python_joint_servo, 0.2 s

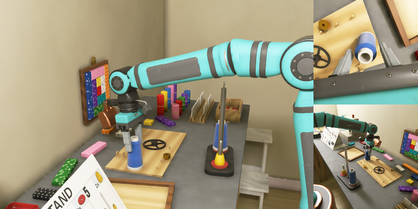R joints -6 6 99 0 81 -2, 684 62 95, -12 -2 -99, -13 99 0, 61. Base. Camera 30 867 572, 54 -78 -31, -82 -57 0
arm.servo_j([-0.101, 0.112, 1.735, -0.004, 1.416, -0.027])
arm.gripper.move(0.061)
base.move(0.000, 0.000, 0.000)

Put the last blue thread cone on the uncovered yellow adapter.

arm.gripper.move(0.055)
